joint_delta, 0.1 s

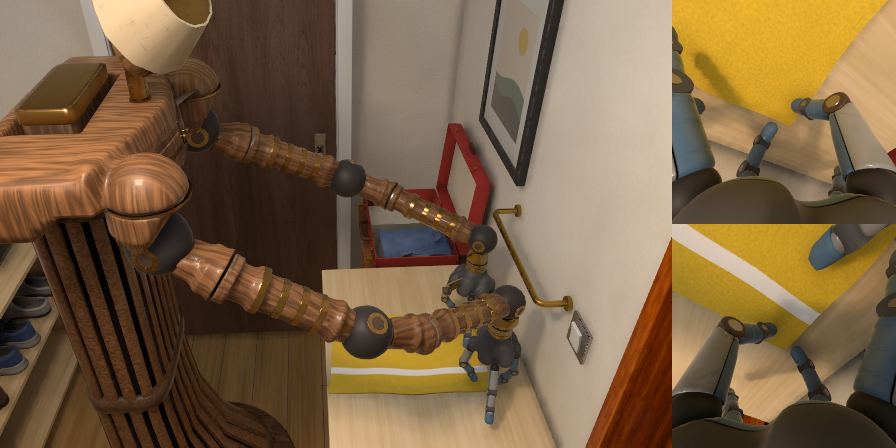R joints 14 61 -75 45 61 -81 43, 830 -119 87, -5 1 -100, 98 -22 -5, 36, tips 0 -28 179, 146 0 157, 0 28 179, -144 0 159. L joints 14 62 -79 45 63 -80 18, 833 131 89, -5 1 -100, -97 22 5, 36, tips 0 28 179, 146 0 157, 0 -28 179, -146 0 157. Torso joints 464. Base. Camera 381 -1128 1341, 4 81 -58, 100 -5 -1

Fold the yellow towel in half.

R498499501496500502499501t500500500i500500500m500500500r497500497 L498499500498500501499501t500500500m500500500r500500500 B500500500
